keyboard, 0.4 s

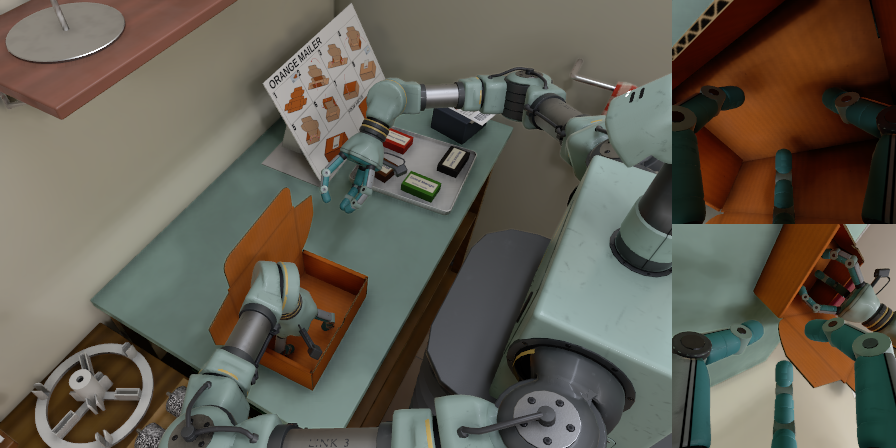R 5 789 724, -43 61 -67, -29 -79 -54, 43, tips 0 -29 146, 26 15 147, -25 15 147. L -74 904 495, 11 97 23, -47 26 -84, 77, tips 0 46 146, 41 -23 147, -40 -24 147. Base. Camera 933, 0 76 64, 100 1 0

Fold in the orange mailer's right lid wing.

R> a47 f1 s4 k1 q3 l2 L> z8
